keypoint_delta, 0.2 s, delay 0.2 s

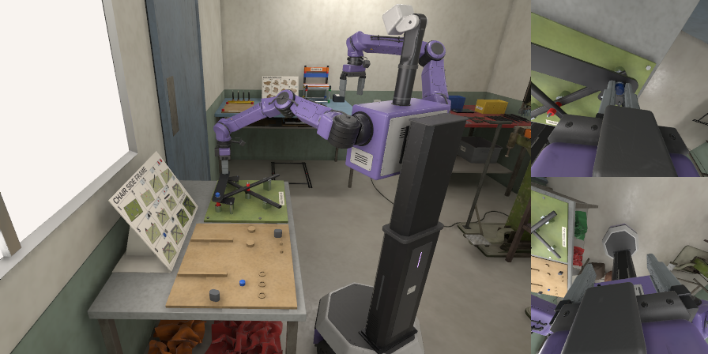R 392 238 1454, 0 100 0, 88 0 47, 94. L -193 603 1402, -1 100 0, -17 0 99, 17. Base. Camera 702, 0 41 91, 100 -1 0

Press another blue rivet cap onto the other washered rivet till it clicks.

R496500502501501499501501499 L499499500499500513504500487 B500500500
